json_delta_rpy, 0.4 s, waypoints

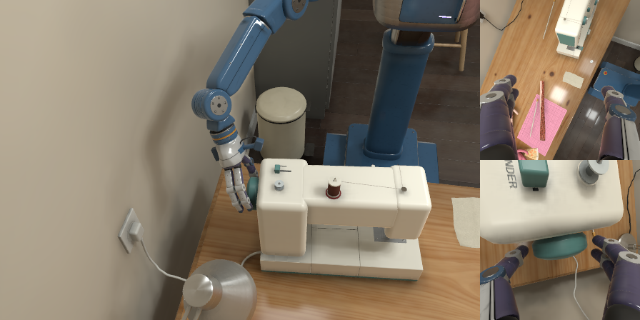R 728 -403 239, 32 37 -87, 94 -3 34, 99, tips 0 -59 146, 12 57 147, -12 57 147. L 566 209 552, 31 -30 -90, -91 -38 -19, 126, tips 0 75 145, 12 -74 147, -12 -74 147. Camera 1339 -217 1099, -62 -20 -76, -21 97 -9

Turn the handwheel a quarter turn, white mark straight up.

{"right": {"position": {"x": 0.2, "y": 0.0, "z": 0.0}, "rotation": {"roll": 0.1, "pitch": 0.0, "yaw": 0.0}, "grip": 0.61, "thumb": {"thumb_x": 0.0, "thumb_y": 12.0, "thumb_z": 0.0}, "index": {"index_x": 0.0, "index_y": -11.0, "index_z": 0.0}, "middle": {"middle_x": 0.0, "middle_y": -11.0, "middle_z": 0.0}}, "left": {"position": {"x": 0.3, "y": 0.0, "z": 0.0}, "rotation": {"roll": 0.0, "pitch": -0.1, "yaw": 0.1}}}
